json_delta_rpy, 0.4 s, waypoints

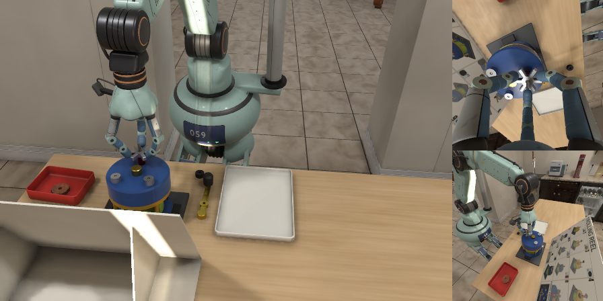R 531 3 169, 0 -1 -100, -69 73 0, 35, tips 0 -26 146, 22 13 147, -22 13 147. Base. Camera 1197 334 661, -80 -18 -57, -22 98 0

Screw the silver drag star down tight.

{"arm": {"position": {"x": 0.0, "y": 0.0, "z": -2.0}, "thumb": {"thumb_x": 0.0, "thumb_y": -0.1, "thumb_z": 0.0}, "index": {"index_x": 0.1, "index_y": 0.0, "index_z": 0.0}, "middle": {"middle_x": 0.1, "middle_y": -0.2, "middle_z": -0.2}}}
